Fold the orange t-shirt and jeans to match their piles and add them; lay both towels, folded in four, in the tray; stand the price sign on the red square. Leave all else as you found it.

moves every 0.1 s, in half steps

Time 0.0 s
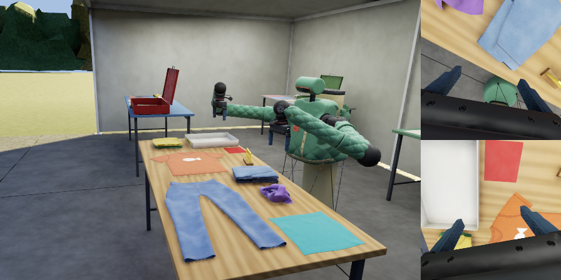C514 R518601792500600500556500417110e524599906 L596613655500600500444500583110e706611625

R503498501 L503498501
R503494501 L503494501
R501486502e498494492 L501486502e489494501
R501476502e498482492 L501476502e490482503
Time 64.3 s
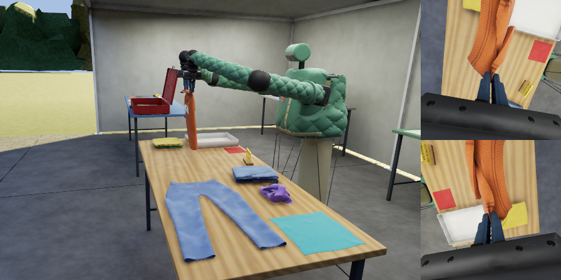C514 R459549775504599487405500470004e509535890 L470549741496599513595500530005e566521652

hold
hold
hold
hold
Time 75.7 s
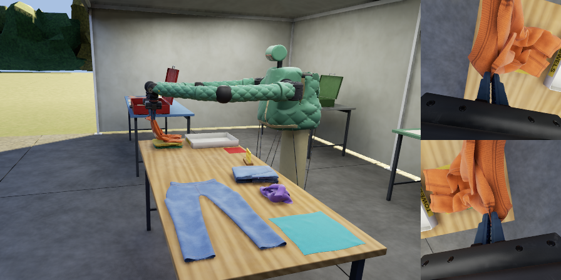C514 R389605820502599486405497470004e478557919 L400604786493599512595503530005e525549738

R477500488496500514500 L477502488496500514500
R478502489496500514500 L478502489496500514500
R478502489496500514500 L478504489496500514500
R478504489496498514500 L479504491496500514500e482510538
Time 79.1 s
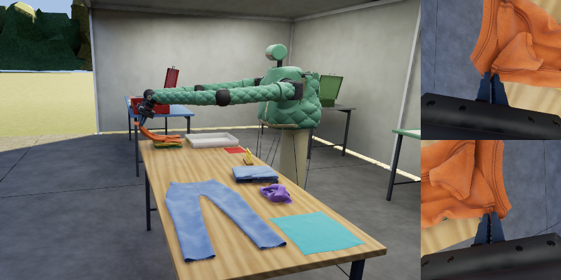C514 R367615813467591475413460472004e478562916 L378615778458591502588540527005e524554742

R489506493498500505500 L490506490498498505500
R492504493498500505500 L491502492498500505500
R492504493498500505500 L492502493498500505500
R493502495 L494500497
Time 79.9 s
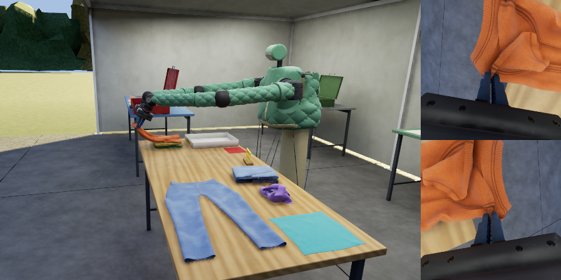C514 R363618811463589473414456473004e478564913 L374618776454589500586544527005e524556744

hold
hold
hold
R510490501 L510490501
R518482504502500499500 L518482504
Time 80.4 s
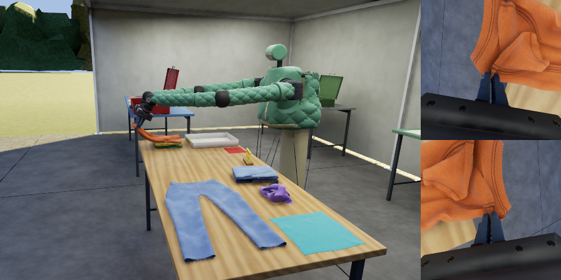C514 R364617811463589473414456473004e478564913 L375617777454589500586544527005e524556743

R527474508 L529474507501500497500
R533472509501500497500 L534470508
R534472511 L535472510
R535476510 L535478510501500497500
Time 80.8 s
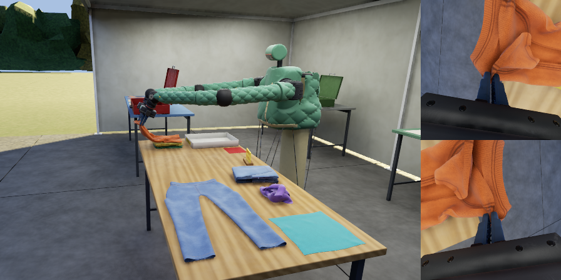C514 R370612813464590474414458473004e478562920 L381612779455589500586543527005e527553736

R535482510501500497500 L535484510
R535486510 L536486512501500497500
R535490510 L537492509
R540494510 L538494511502500499500
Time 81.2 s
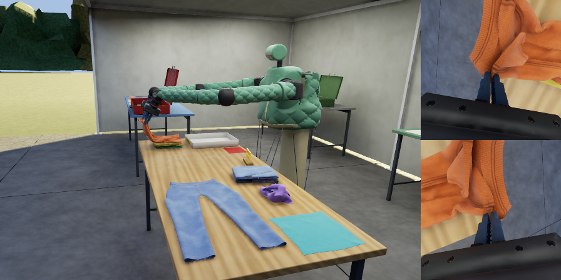C514 R377610815465590474413459472004e479561927 L388610781457590500587541528005e529552730

R541496511 L542496509
R540496510 L542496509
R540496510 L541498511e505504493
R541498511 L541498511
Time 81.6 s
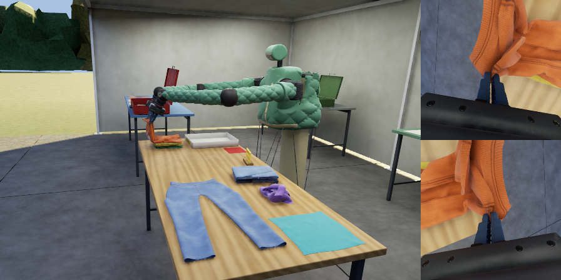C514 R386610818465590474413459473004e481562935 L397610784457590501587541528005e533551723

R541498511 L539494512
R540494510 L540496510
R540498510 L540500510
R538502511 L540502510500502500500
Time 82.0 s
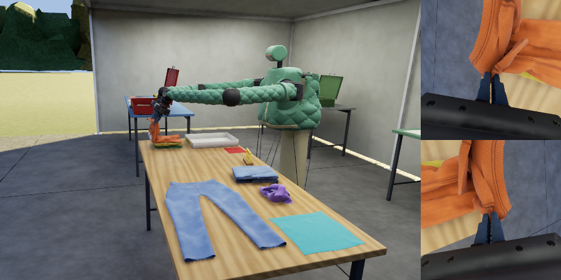C514 R394610821465590474413459473004e482563942 L405610786457590501587541528005e536551718

R537508509 L538506511499502503500
R537512509499500503500 L538512511
R538516511 L537516509
R535518510 L535516510501500502500e504512495
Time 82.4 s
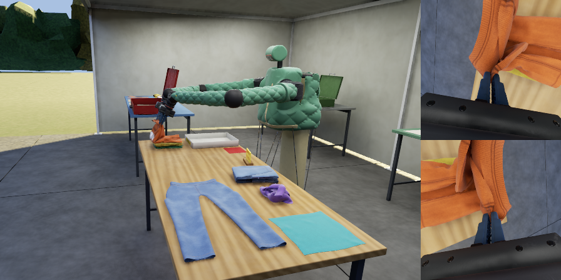C514 R402613823464590474414457473004e484565949 L413613789456590501586542527005e540553713

R533518509499500503500 L533518509499500503500
R534520508 L534520508
R532520507 L534522508501500502500
R532522507499500503500 L532522507499500503500
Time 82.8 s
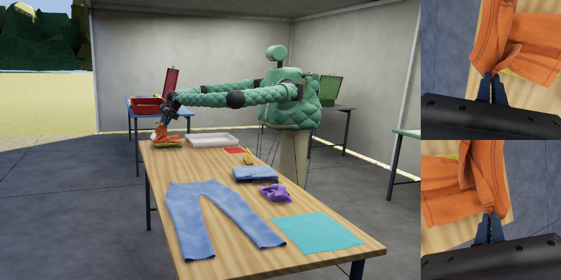C514 R409618826463589474414456473004e486567953 L420618791454589500586544527005e542554710

R531522506 L529524507499500503500
R529524507499500503500 L527524508499500503500
R527528508498500505500 L529528507499500503500
R527528508 L526528506499500503500
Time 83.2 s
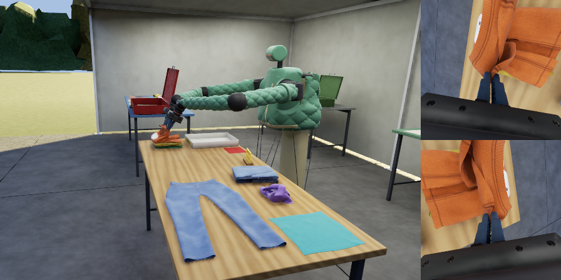C514 R415625827460588473415454473004e489571958 L425624793452588500585546527005e544557708

R525528507499500503500 L526530506498500505500
R524530505500500504500 L525530507
R524532505498500505500 L524532505499500503500e498522505
R521530504 L521530504500500504500
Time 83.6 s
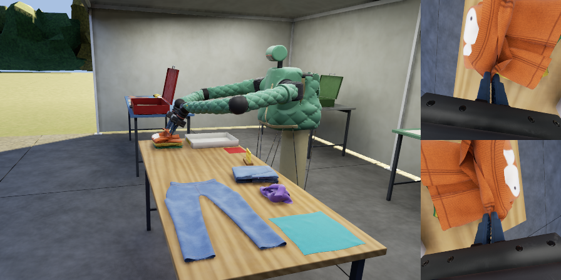C514 R419632829458586472417451474004e491574961 L430632794450586499583549526005e546561706

R521532504498500505500 L521532504498500505500
R520532503 L521532504498500504500
R516528505498500505500 L518528504498500504500
R514524504 L513526502
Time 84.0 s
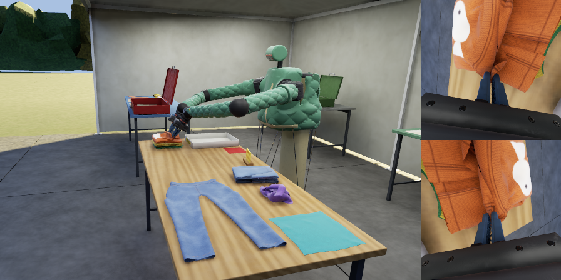C514 R423639830455585471418448474004e493578964 L434639796447585497582552526005e547565706

R512518500499500503500e499508494 L510518501499500503500
R507510501e497506490 L509510500
L506504499501500502500
R504498500
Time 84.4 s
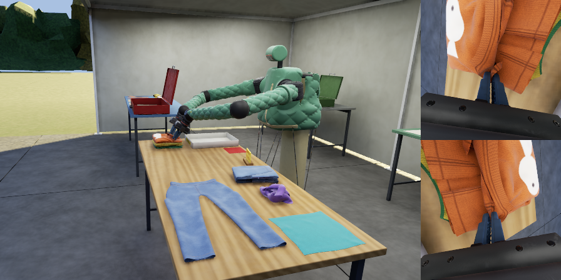C514 R424642830454584471419447475004e493579964 L435642796446584497581553526005e548568705

hold
R502498499
hold
hold
R504498500500500504500 L504500500499500503500
